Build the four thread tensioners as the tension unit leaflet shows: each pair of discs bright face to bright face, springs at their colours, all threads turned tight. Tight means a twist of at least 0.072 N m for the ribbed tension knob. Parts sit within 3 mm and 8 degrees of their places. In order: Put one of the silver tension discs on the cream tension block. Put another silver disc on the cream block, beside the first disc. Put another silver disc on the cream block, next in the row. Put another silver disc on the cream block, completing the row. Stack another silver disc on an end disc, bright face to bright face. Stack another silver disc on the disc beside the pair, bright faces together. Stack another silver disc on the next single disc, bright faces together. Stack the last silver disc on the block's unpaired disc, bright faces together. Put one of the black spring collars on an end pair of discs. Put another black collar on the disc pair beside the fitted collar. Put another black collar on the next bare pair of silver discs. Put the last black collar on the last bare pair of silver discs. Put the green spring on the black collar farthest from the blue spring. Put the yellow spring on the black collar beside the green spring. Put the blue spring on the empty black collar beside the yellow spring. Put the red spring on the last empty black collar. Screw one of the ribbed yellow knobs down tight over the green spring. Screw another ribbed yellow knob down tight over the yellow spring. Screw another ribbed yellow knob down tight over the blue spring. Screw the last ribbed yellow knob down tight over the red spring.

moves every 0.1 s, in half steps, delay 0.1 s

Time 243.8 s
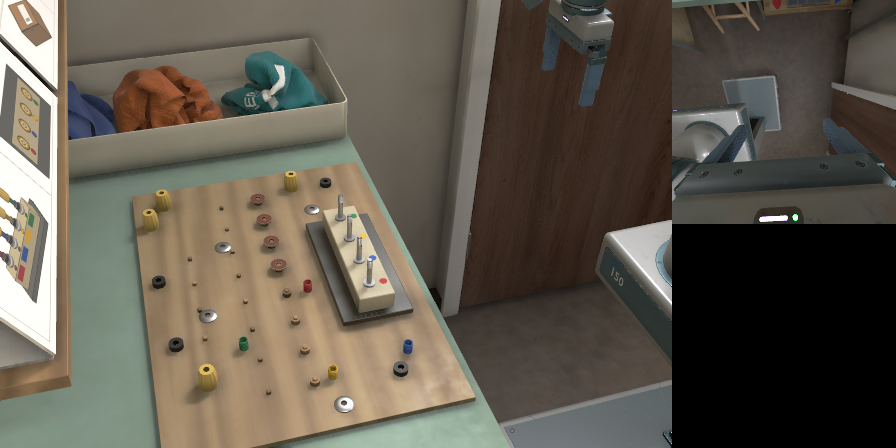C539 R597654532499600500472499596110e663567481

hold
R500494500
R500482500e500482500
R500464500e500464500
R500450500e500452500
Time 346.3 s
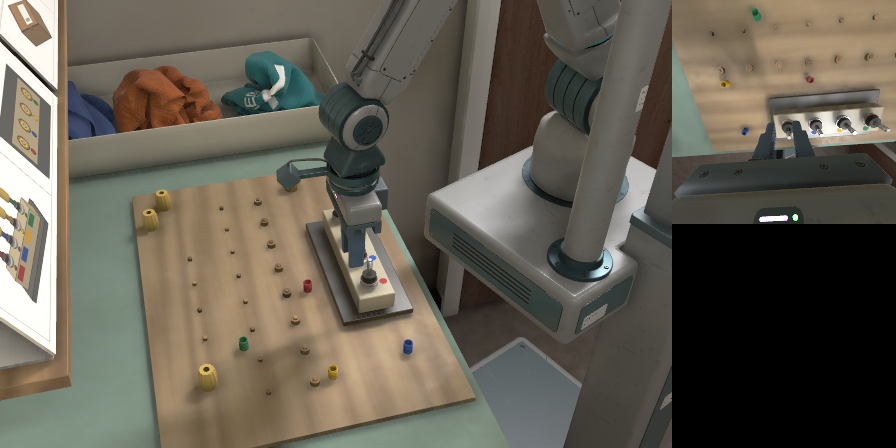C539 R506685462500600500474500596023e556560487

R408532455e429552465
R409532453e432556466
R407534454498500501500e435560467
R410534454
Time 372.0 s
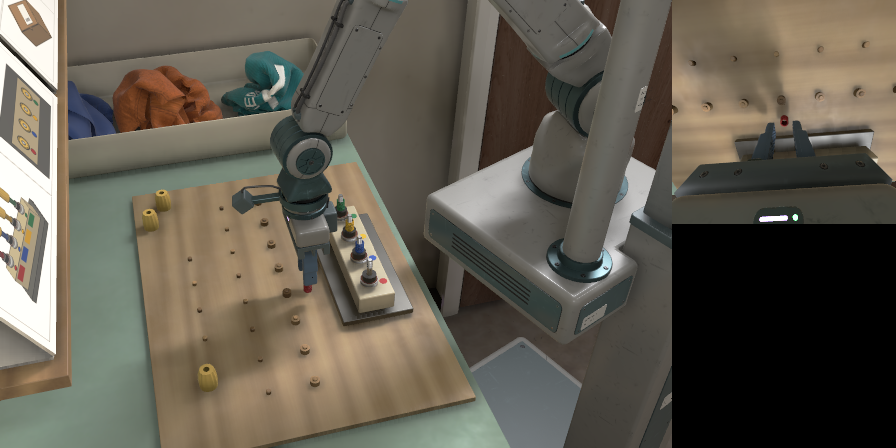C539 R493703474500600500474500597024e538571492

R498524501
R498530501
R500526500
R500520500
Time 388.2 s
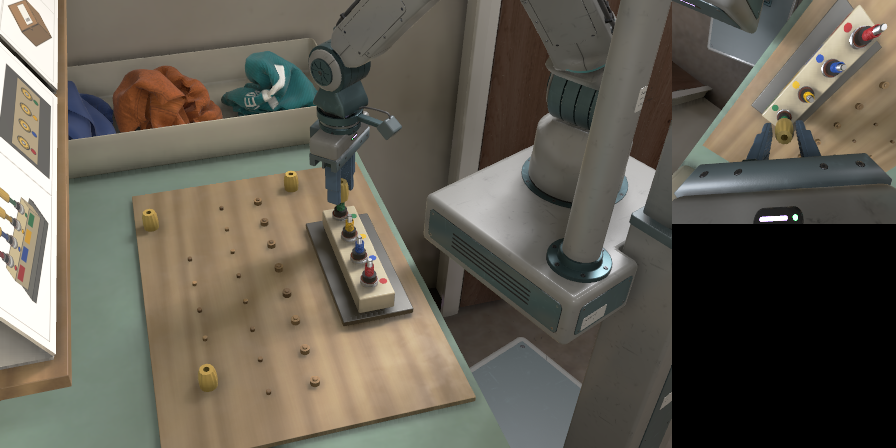C539 R506688506500600500453500412033e555567471

hold
R500500500500458500500
R500500500498416501500
R500498500498390501500
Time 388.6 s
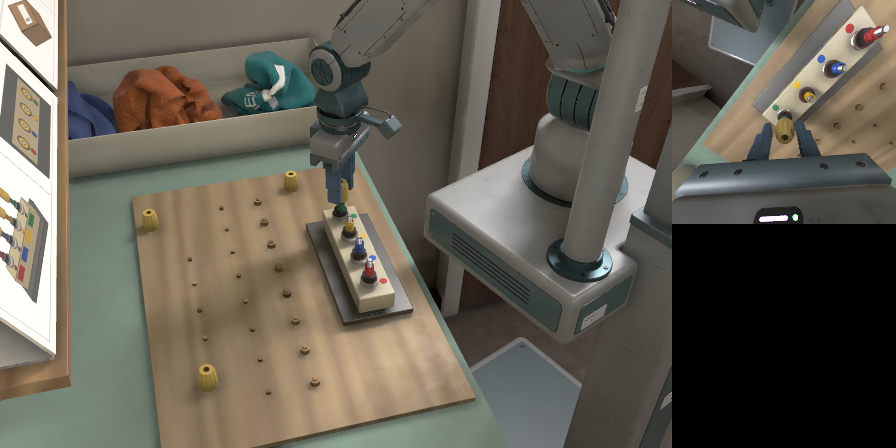C539 R506689506500600500470500405033e555565474

R501498502498386501500
R500500500500384500500
R500500500499382498500
R500500500499382498500
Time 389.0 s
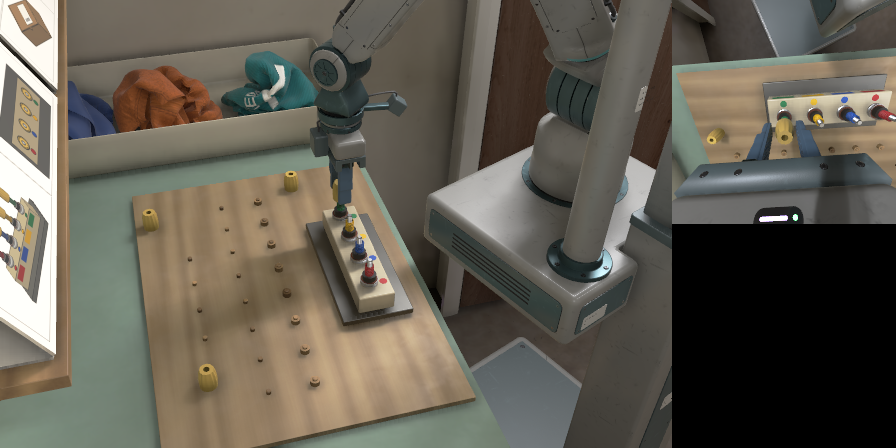C539 R506689507500600500547500412033e556561484

R500500500498382501500
R500500500498382501500
R502500499497382499500
R500500500497382499500e499494532
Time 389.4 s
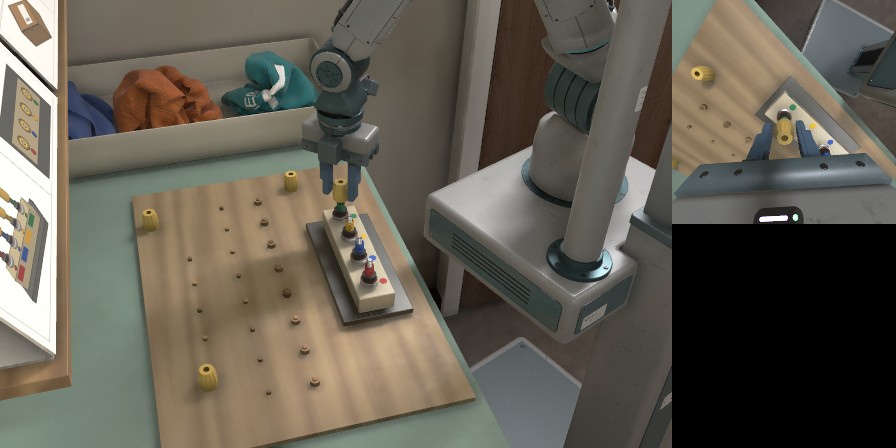C539 R506689506500600500597500475033e556559492

R500500500498384501500
R500500500498384501500
R500498500500382500500
R498498501500382500500
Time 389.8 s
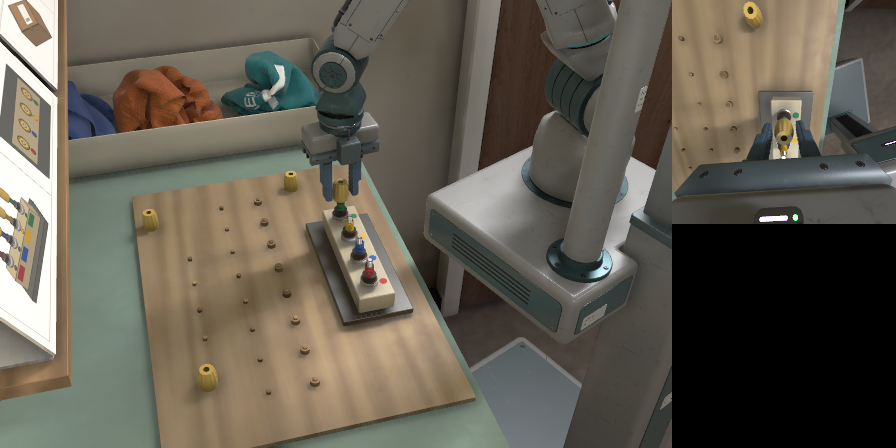C539 R506689506500600500584500554033e556558498

R500500500498382501500
R502500499497382499500
R503500501499382498500
R500500500500382500500
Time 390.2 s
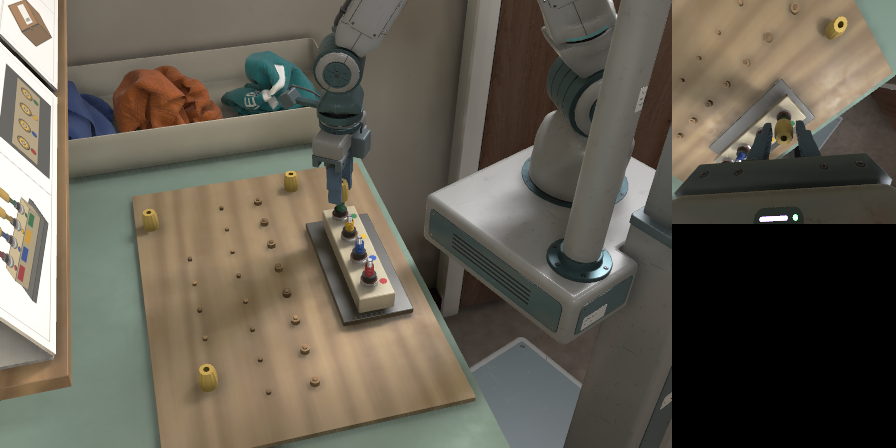C539 R506688507500600500527500596033e556558504

R500500500498382501500
R500500500498384501500
R500500500498384501500e499500524
R500500500498382501500
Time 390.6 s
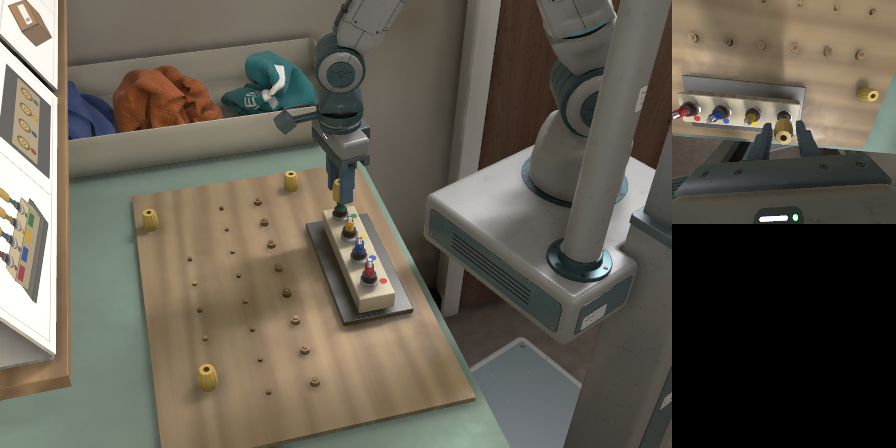C539 R506688507500600500440500580033e556558511

R500500500500382500500
R501500502500382500500
R502500499498382501500
R500500500497382499500
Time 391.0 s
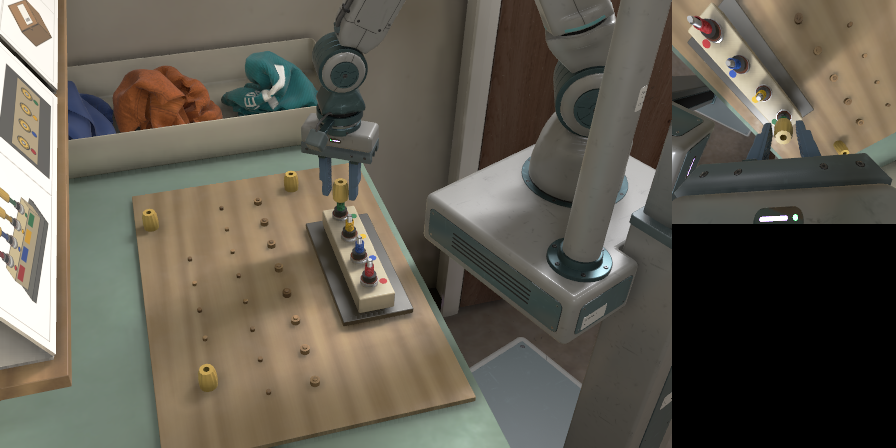C539 R506689507500600500400500510033e556558517

R500498500498382501500
R500498500498382501500
R502500499498382501500e500504529
R500500500498384501500
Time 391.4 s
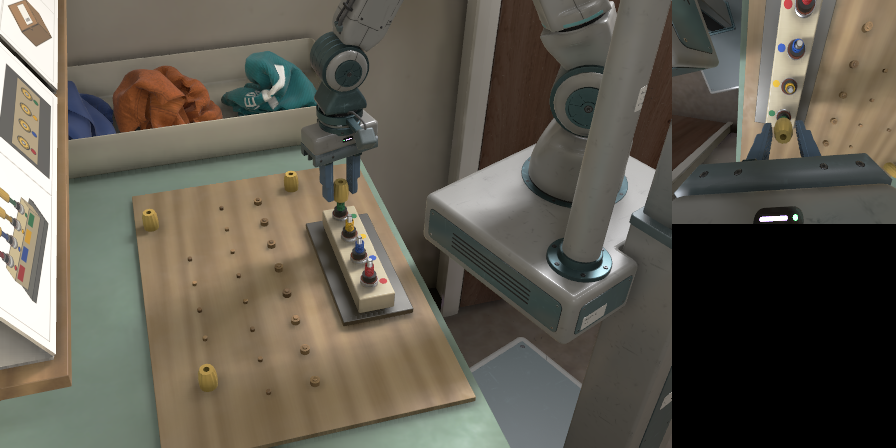C539 R506688506500600500426500433033e555559525

R499500498498384501500
R500500500498382501500
R501500502498382501500
R500500500498386501500e496520560
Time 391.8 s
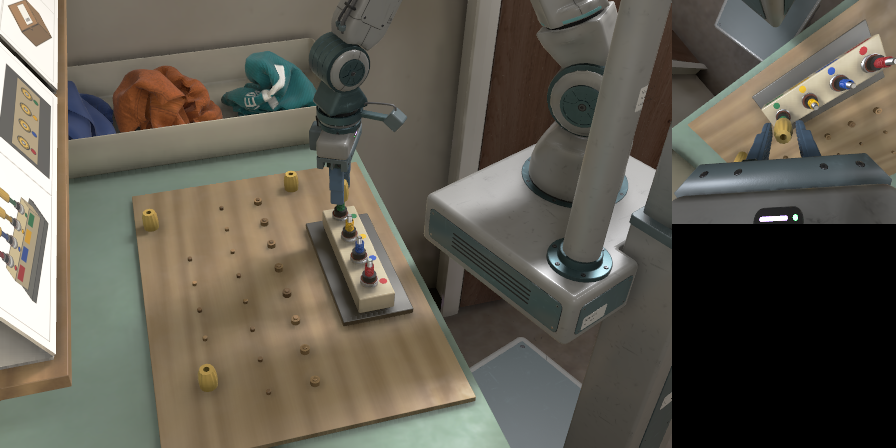C539 R506689506500600500498500400033e555562533

R500500500498398501500e495534583
R498498501498436501500e496530567
hold
R501500497500496500500
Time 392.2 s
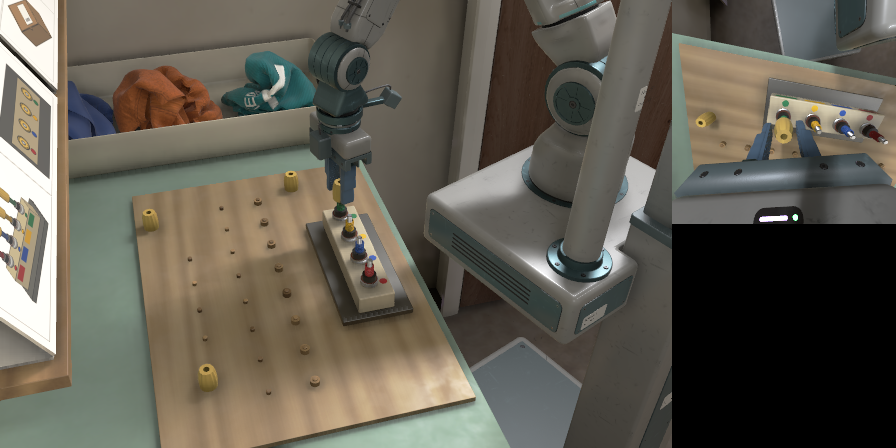C539 R506689507500600500553500415033e554566544

R502500499500500500484
R501500502
hold
hold
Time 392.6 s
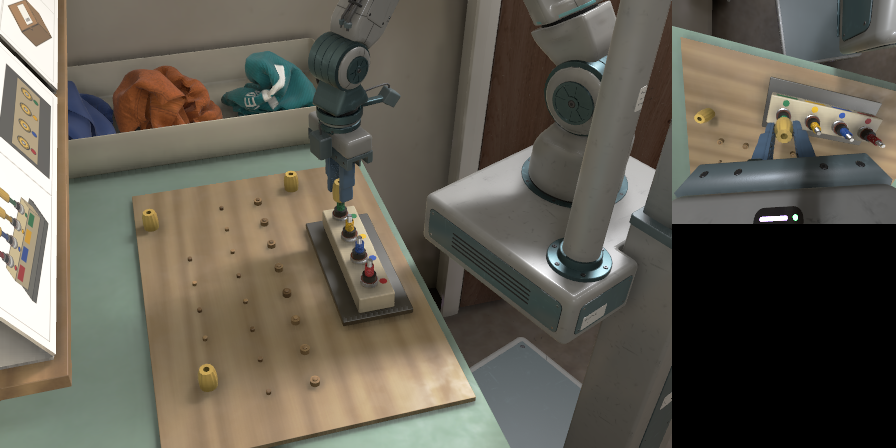C539 R506688506500600500554500416024e554566544

hold
hold
R500500500500536500504e499504506
R500500500502572499500
R500500500502600499500
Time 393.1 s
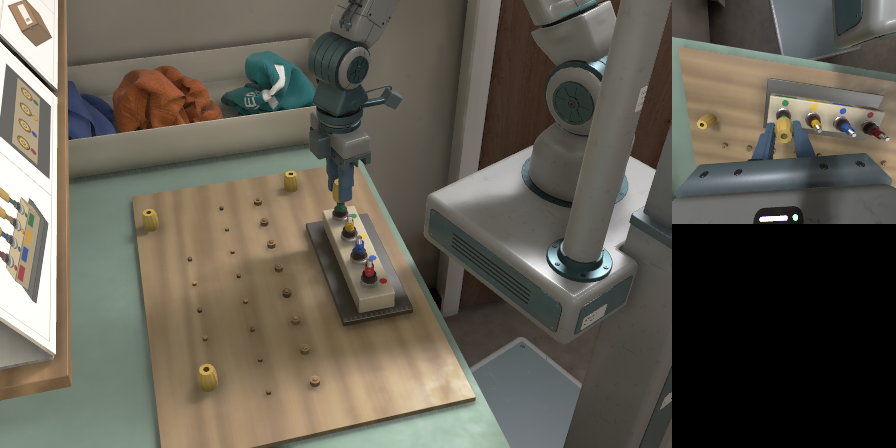C539 R506688507500600499533499406024e554566544

R502500499502612499500
R502502499502618499500
R502502499502618499500e501480444
R502502499502618499500
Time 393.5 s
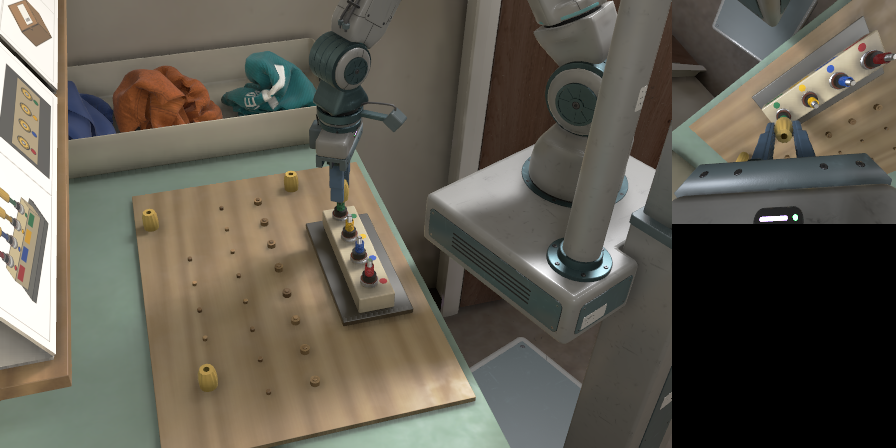C539 R506688507499600499456499410024e555562534

R502502499501620497500
R502502499501620497500
R502502499502620496500
R502502499502620496500
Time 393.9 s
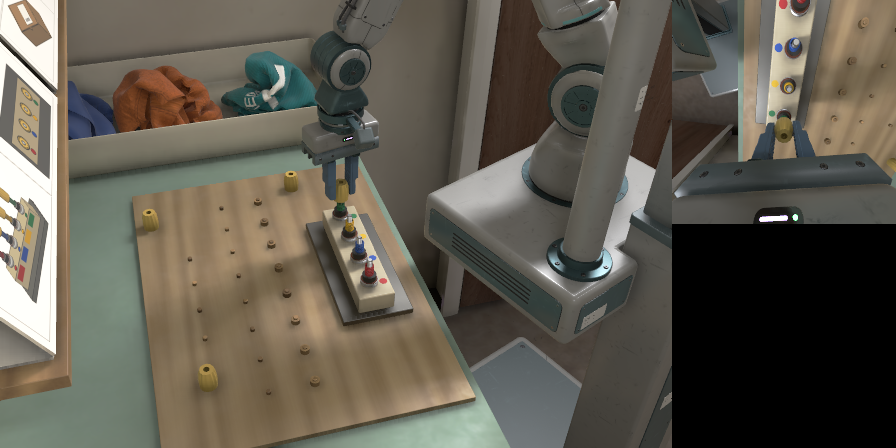C539 R506688507499600499404499473024e556559526

R502502499501620497500
R499502498502618499500
R499502498501618497500
R499502498501620497500
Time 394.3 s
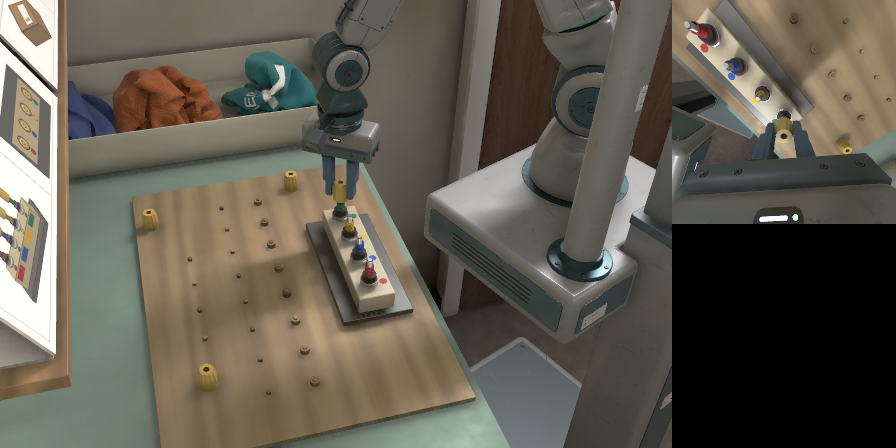C539 R506688507499600500410499544024e556558520

R499502498502620499500
R499502498502620499500
R497502499502620499500
R498502501502620499500
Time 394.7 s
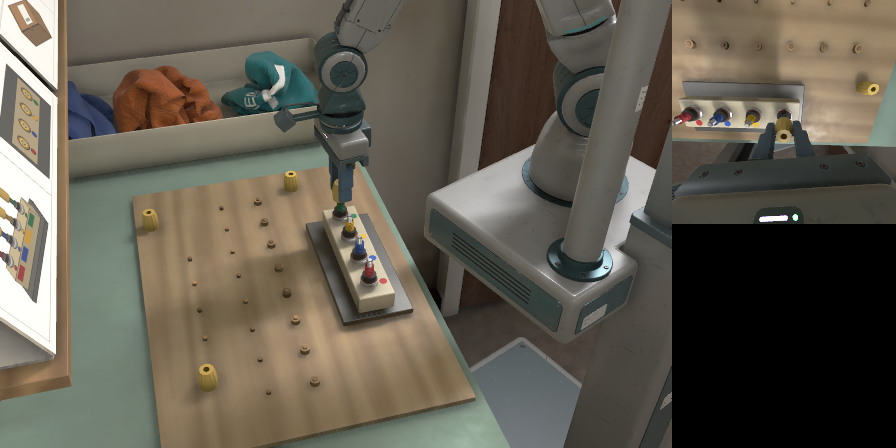C539 R506688506500600500483500599024e556558512

R498504501502618499500
R498504501503618501500
R498504501503620501500
R498504501502620499500
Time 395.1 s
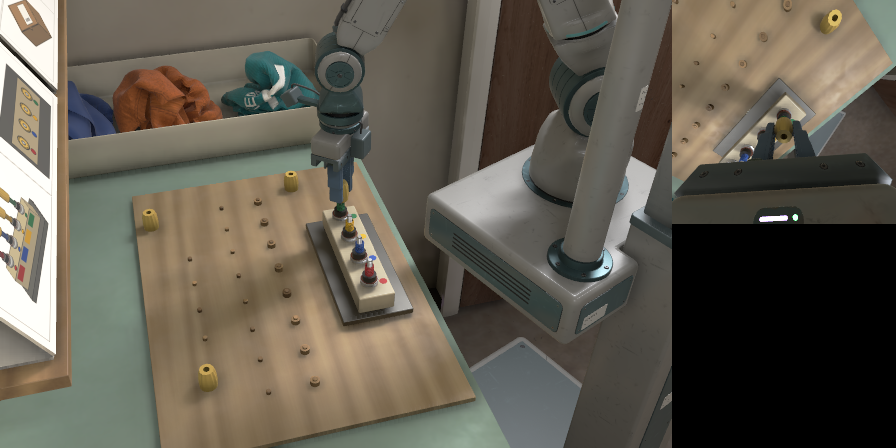C539 R506688506500600500562500579024e556558506

R498504501502620499500
R499504503502620499500
R499504503502620499500
R499504503503620498500
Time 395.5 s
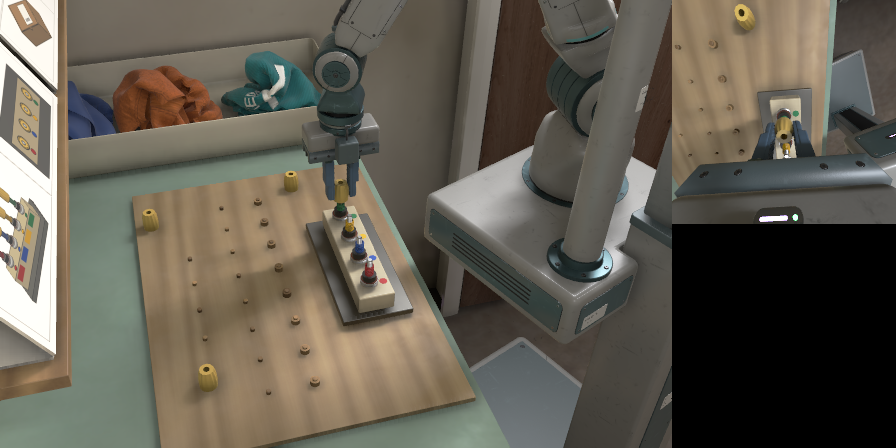C539 R506688506499600499600501507024e556558500

R499504503503618498500e496508455
R499504503503618498500
R501504504502620499500
R501504504502620499500
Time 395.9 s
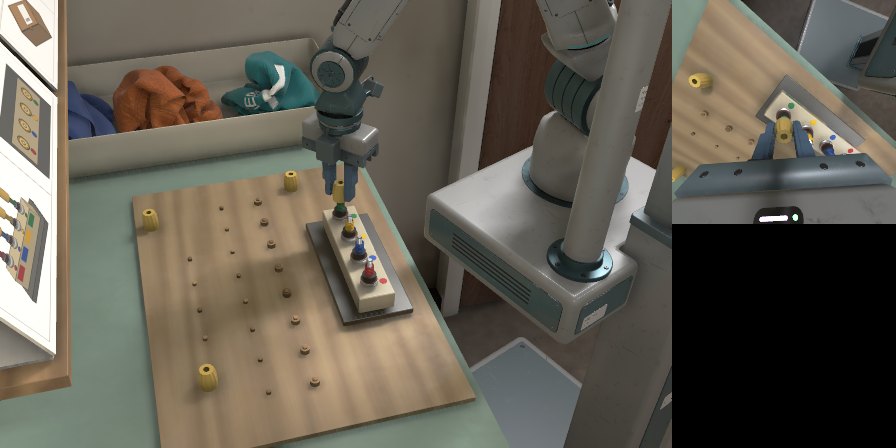C539 R506688506500600499572500431024e556559492

R501504504502620499500
R502504503502620499500
R502504503503618498500
R502504503503604498500e495522438
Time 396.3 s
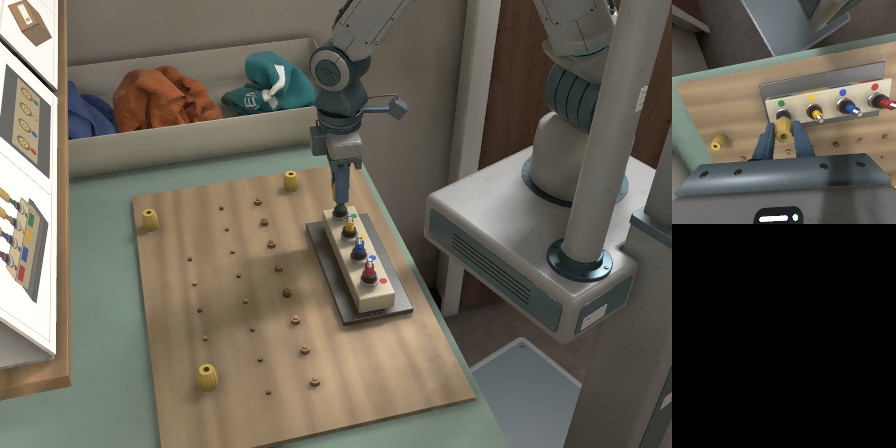C539 R506688506499600499497499400024e556561484

R502504503502586499500e494532422
R501502502502558499500e495530431
R501502502502532499510
R501502502502512499509
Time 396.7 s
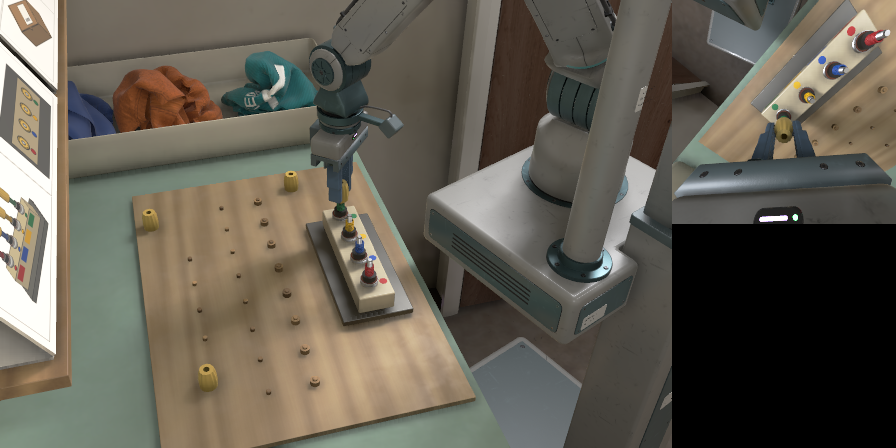C539 R506689506499600499455499411029e555565474

hold
hold
hold
hold
R500500500500458500500e499506491
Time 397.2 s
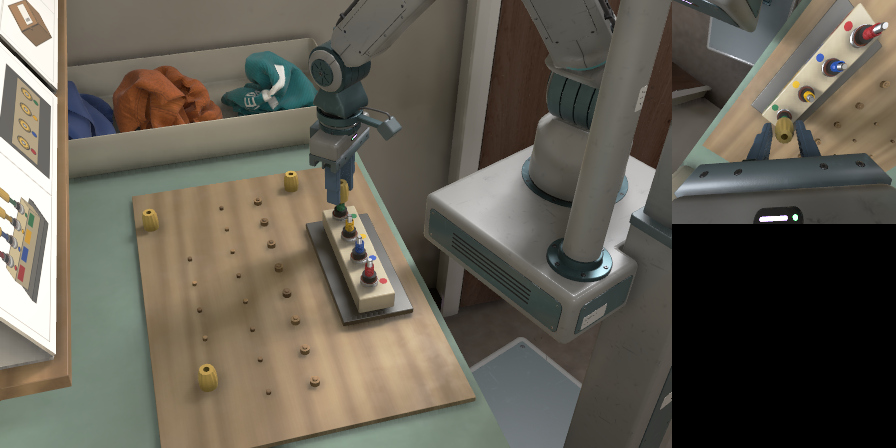C539 R506689506500600500453500412033e555566472

R500500500500416500500
R500500500500390500500
R501500502497384499500
R501500502497382499500
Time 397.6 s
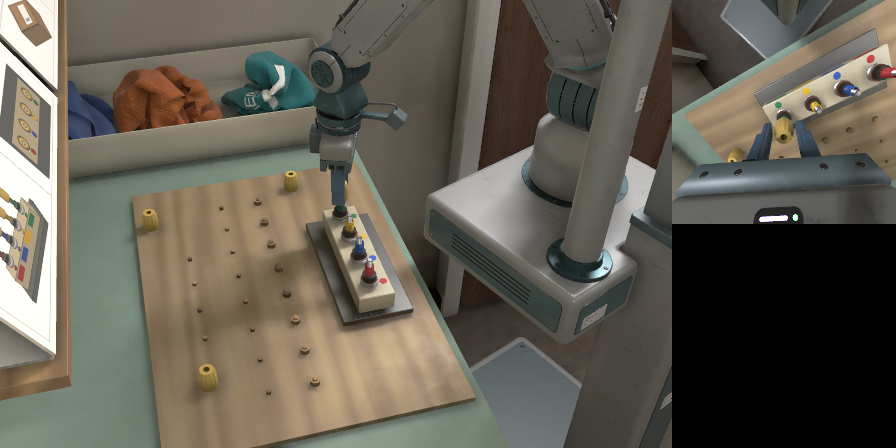C539 R506689506500600500508500400033e555564477

R500500500498382501500
R500500500498382501500
R502500499500382500500
R500500500500382500500
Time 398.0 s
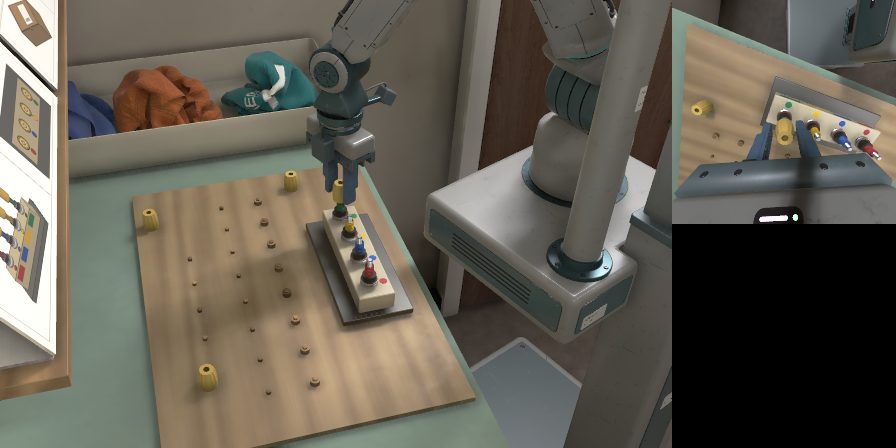C539 R506689506500600500572500431033e555561485

R500498500497382499500
R501498502497382499500
R500500500498382501500
R502500499498382501500
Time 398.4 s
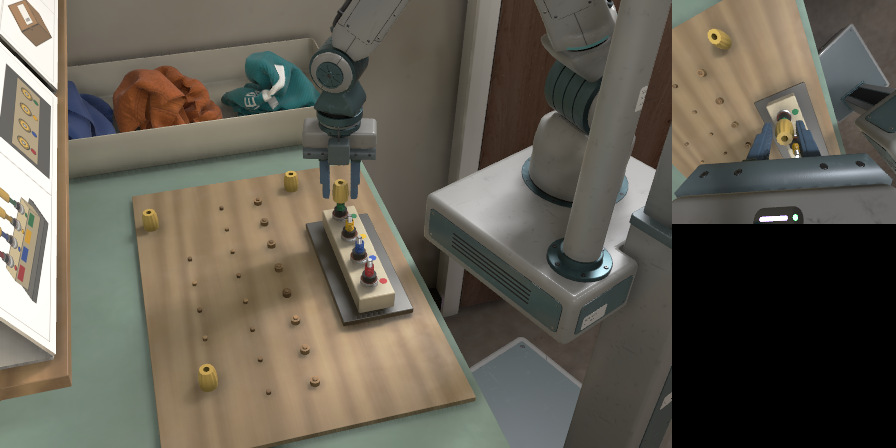C539 R506689507500600500599500516033e556559495

R500500500500382500500
R500500500500382500500
R500500500497382499500
R500500500497382499500
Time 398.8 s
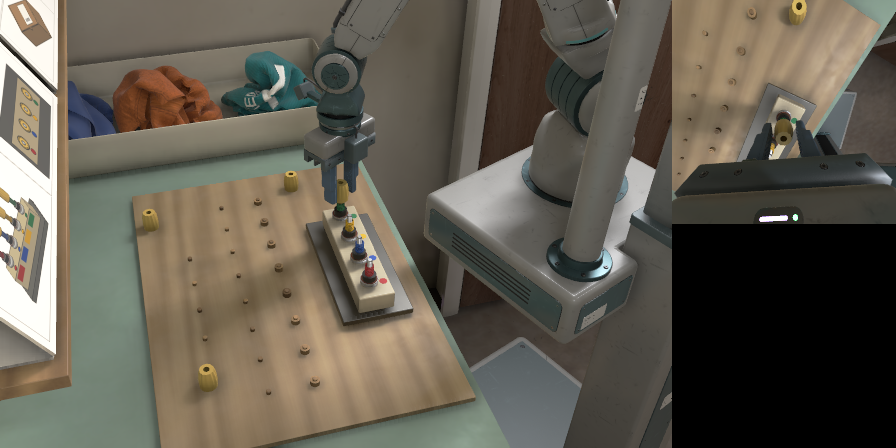C539 R506689507500600500563500578033e555558500

R500500500498382501500
R502500499500382500500e500498522
R502500499500384500500
R500500500498384501500
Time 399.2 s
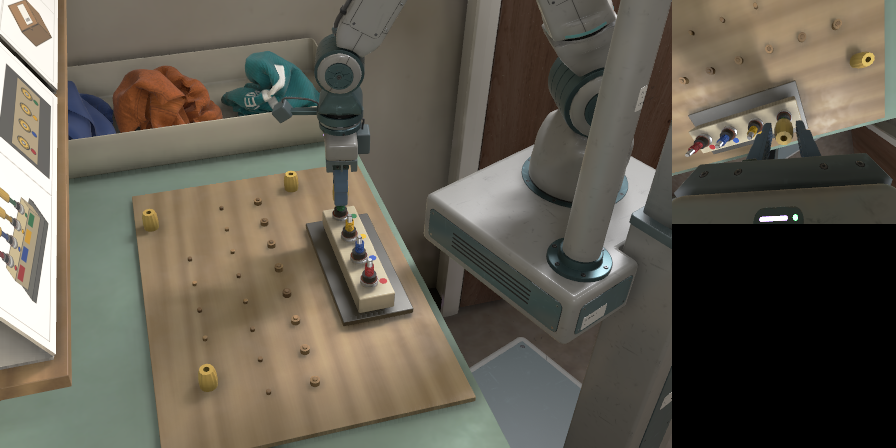C539 R506689507500600500475500597033e555558508

R500500500498382501500
R501498502498382501500
R500500500500382500500
R500500500500382500500
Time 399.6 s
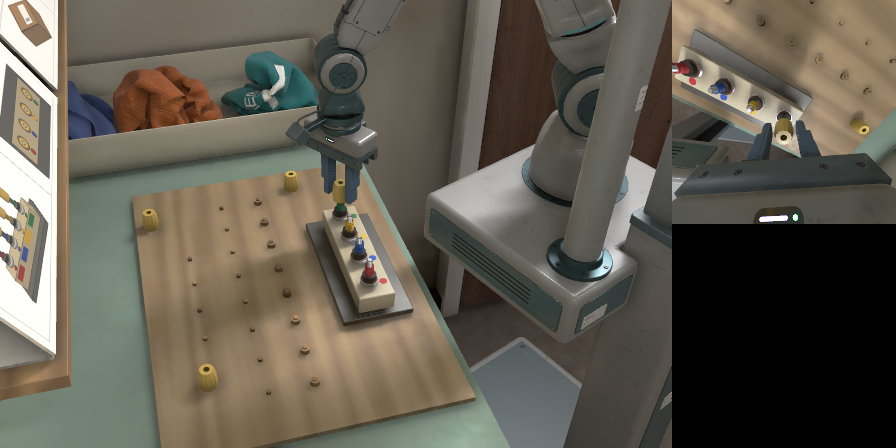C539 R506689506500600500417500557033e555558513

R500500500498382501500e499504527
R500498500498382501500
R500500500498382501500
R500500500498382501500
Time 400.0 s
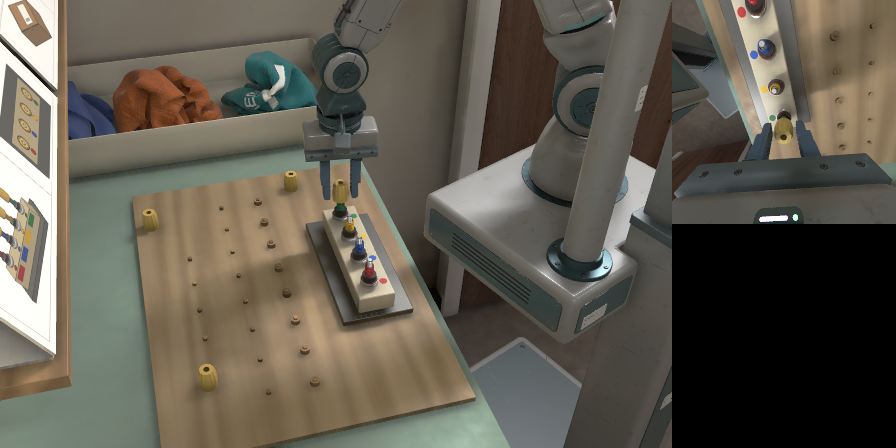C539 R506689506500600500405500468033e555559521

R500500500498382501500
R500500500498382501500
R500500500498382501500
R500500500498382501500e498510537
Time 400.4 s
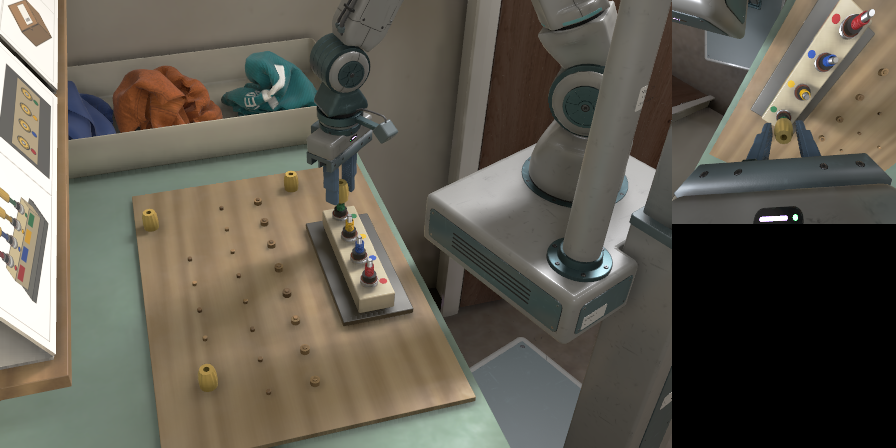C539 R506689506500600500460500408033e555561529

R502498499500384500500
R502500499500386500500e496526567
R500500500498398501500e494542600
R498498504498436501500
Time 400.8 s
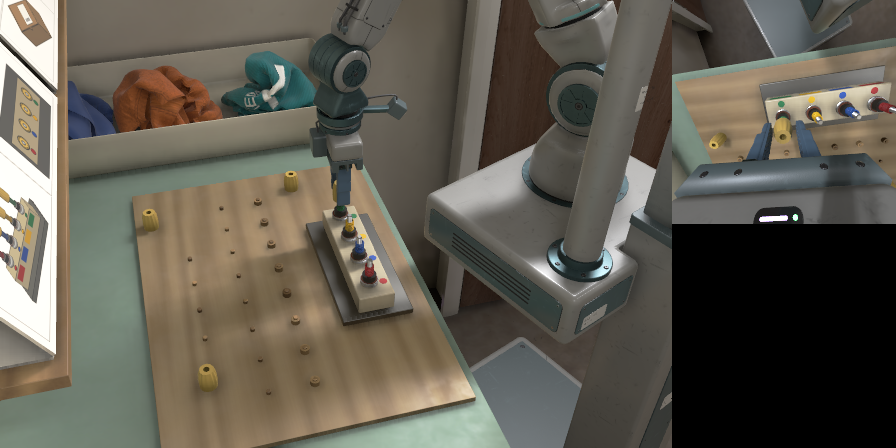C539 R506689506500600500539500408033e554566542

R498498501498474501500
hold
R502500499500500500484
R501500502
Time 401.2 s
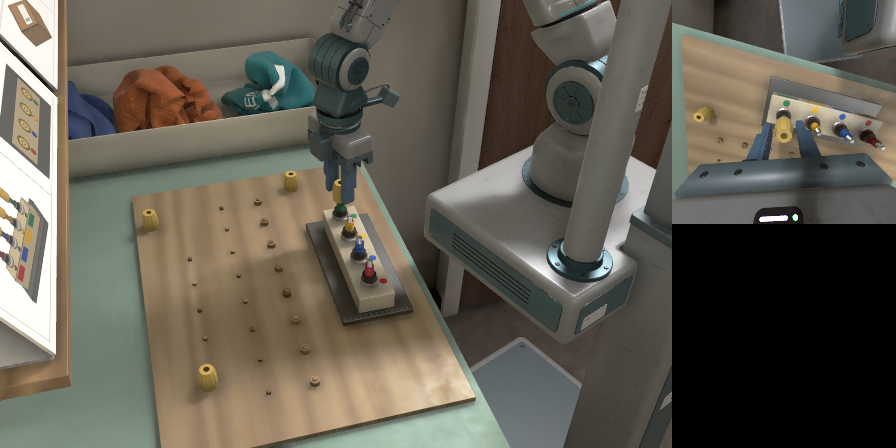C539 R506689506500600500556500417033e554567546

hold
hold
hold
hold
R500500500500542500504e499506510
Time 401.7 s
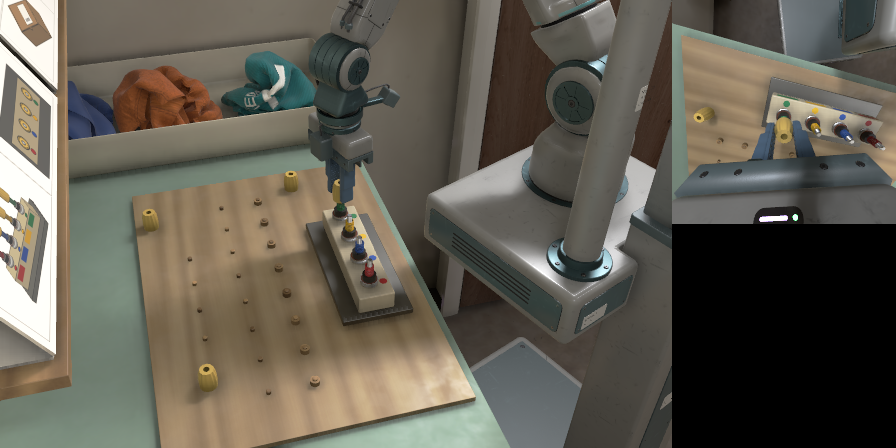C539 R506689507500600500556500417024e554567545

R500500500500584500500
R500500500502610499500
R500502500502616499500e503474443
R500502500502618499500
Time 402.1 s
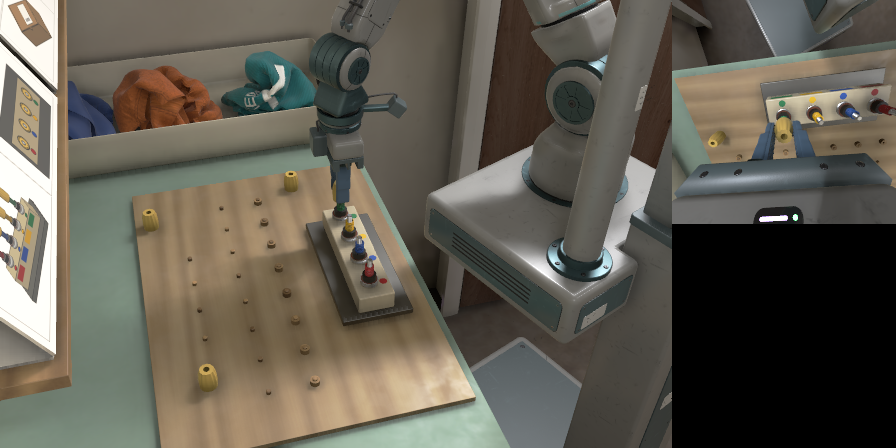C539 R506689507500600500502500400024e554565541

R500502500502620499500
R500502500502620499500
R502502499502620499500
R502502499502618499500
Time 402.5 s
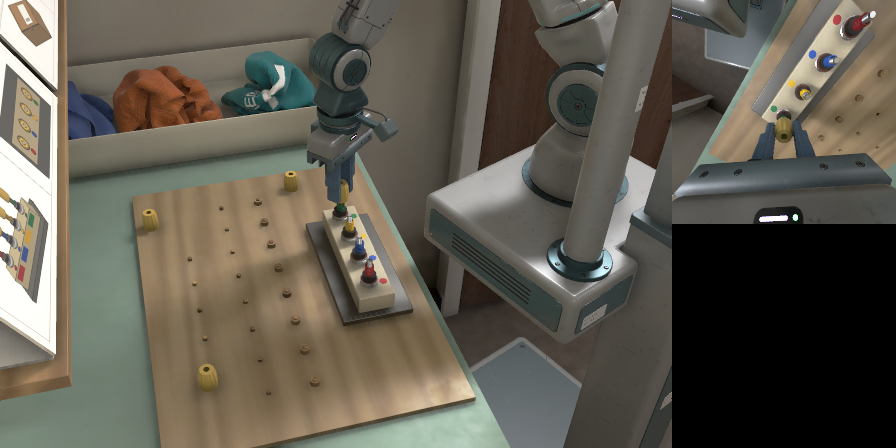C539 R506689507499600500427499431024e555561531

R502502499501618497500
R500502500501618497500
R500502500501618497500
R500502500502618496500
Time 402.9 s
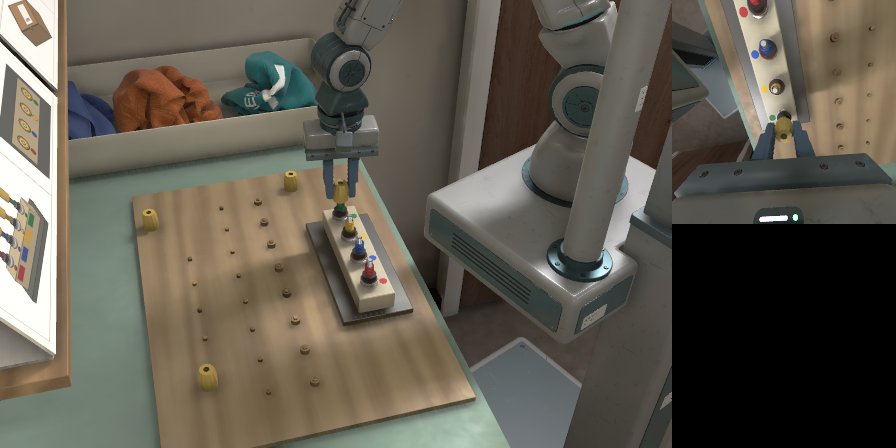C539 R506689507499600499400499507024e555559523

R500504500502620496500
R500504500502620499500
R500504500502618499500
R500504500502618499500
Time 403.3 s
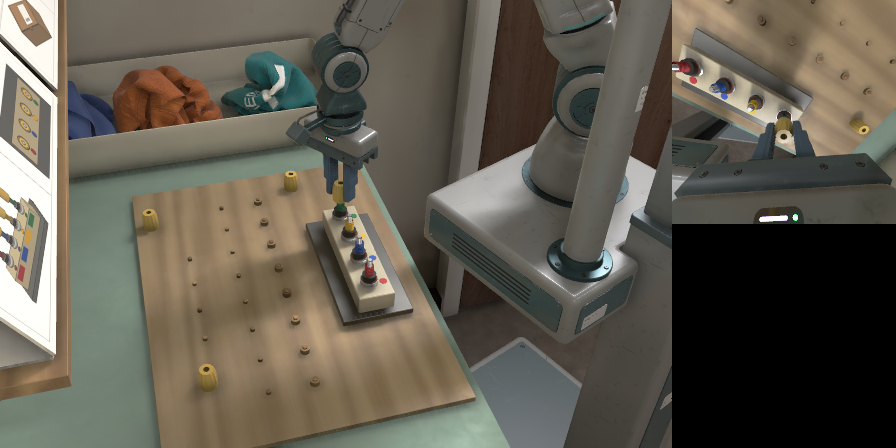C539 R506689507500600500438500579024e555558516

R500504500502618499500
R500504500502620499500
R498504501502620499500
R498504501502618499500
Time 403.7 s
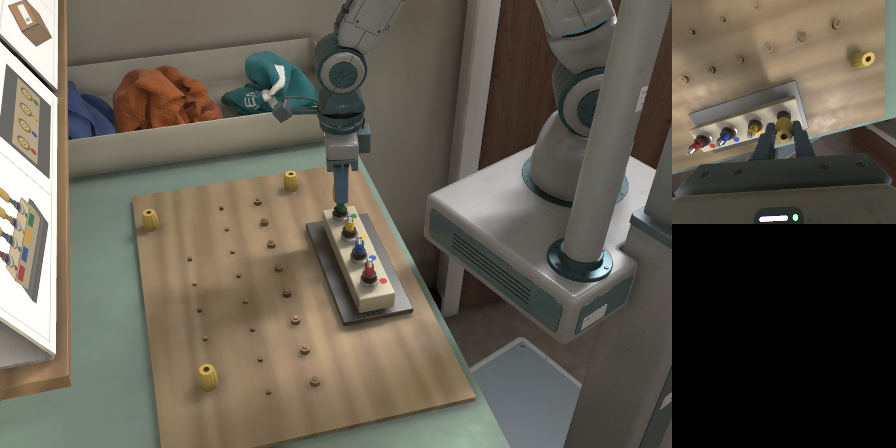C539 R506689506500600499516501599024e555558510

R498504501502618499500
R498504501502618499500
R499504503503620498500
R499504503503620498500e496504457
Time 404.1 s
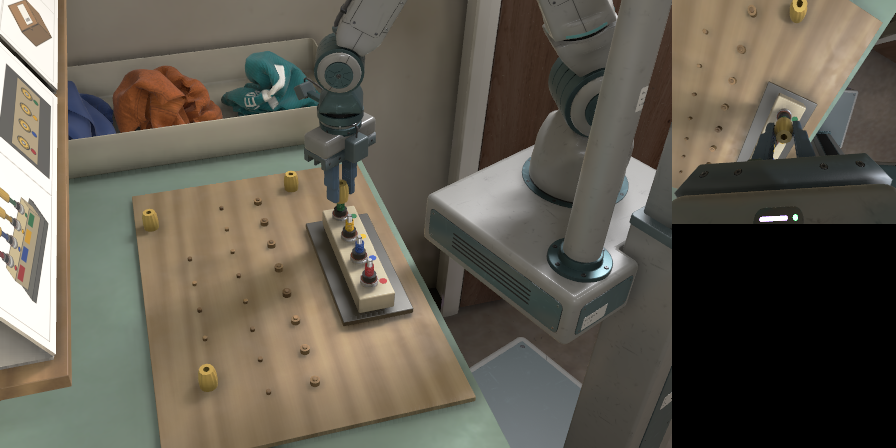C539 R506689506500600499584501555024e556558504

R499504503503620498500
R499504503503618501500
R499504503502618499500
R499504503502618499500
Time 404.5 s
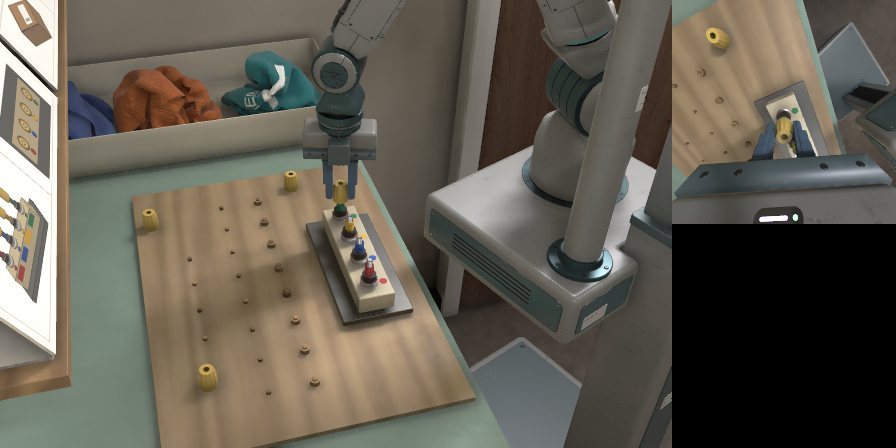C539 R506689506500600499597500475024e555559496

R499504503502618499500
R499504503503620498500
R499504503503620498500
R501504502502618499500
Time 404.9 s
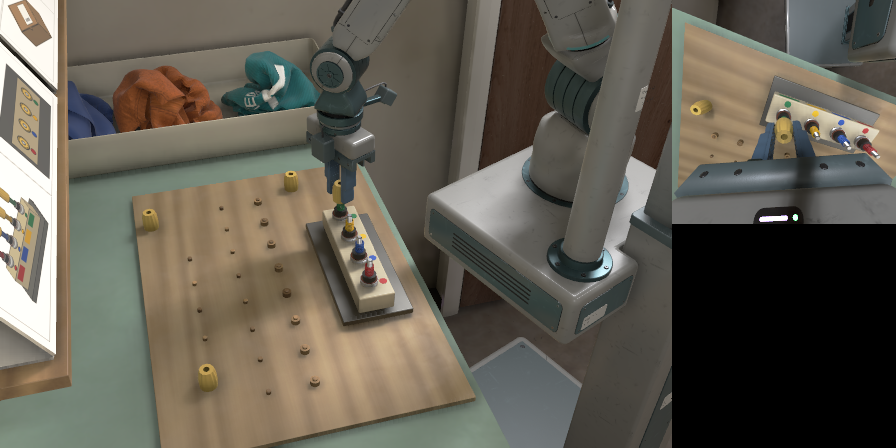C539 R506689506500600499546499411024e555560489

R501504502503616501500
R502504503502604499500e496520440
R502504503502586499500e495530424
R499504503503558498500e494530432
